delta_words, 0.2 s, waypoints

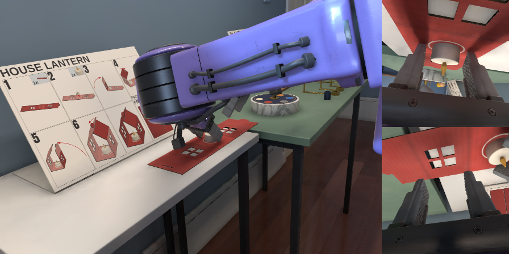R 104 265 909, -40 87 30, -60 0 -80, 50. L 29 313 842, 43 70 57, -80 0 60, 52. Base. Camera 337, -2 32 95, 100 7 0

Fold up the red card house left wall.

R right 0 L left 16 up 8 near 22 tipaway 0 B500500500
